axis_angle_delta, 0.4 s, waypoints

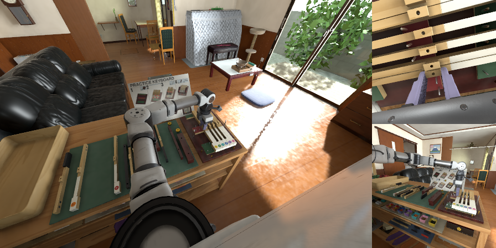R 712 -332 74, 0 -1 -100, -100 -1 0, 28. Base. Camera 245 -29 658, 65 -25 -72, -37 -93 0

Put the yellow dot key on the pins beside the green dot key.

position: 0.0 0.0 -0.3; rotation: -0.28 -0.95 -0.11 0.1; gripper: 4.3
base: 0.0 0.0 0.0
